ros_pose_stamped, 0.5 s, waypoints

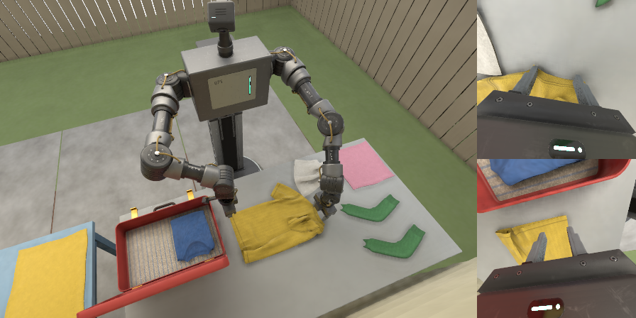R 525 -171 131, 0 0 -100, -100 -1 0, 40. L 638 265 19, 0 0 -100, 100 4 0, 70. Base. Camera 948 -234 1146, -55 16 -82, 32 95 -3
right_pose: {position: {x: 0.5253, y: -0.1715, z: 0.1315}, orientation: {x: 0.711, y: -0.703, z: 0.002, w: 0.001}}
right_gripper: {position: 0.0403}
left_pose: {position: {x: 0.6378, y: 0.2651, z: 0.0187}, orientation: {x: -0.692, y: -0.722, z: -0.001, w: 0.001}}
left_gripper: {position: 0.0696}
base: {forward: 0.0000, left: 0.0000, turn_left: 0.000}

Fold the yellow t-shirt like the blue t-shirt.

right_pose: {position: {x: 0.5194, y: -0.1693, z: 0.1121}, orientation: {x: 0.751, y: -0.661, z: 0.000, w: -0.002}}
left_pose: {position: {x: 0.6045, y: 0.2501, z: 0.0725}, orientation: {x: -0.699, y: -0.715, z: -0.002, w: -0.001}}
left_gripper: {position: 0.0576}
base: {forward: 0.0001, left: 0.0000, turn_left: 0.000}
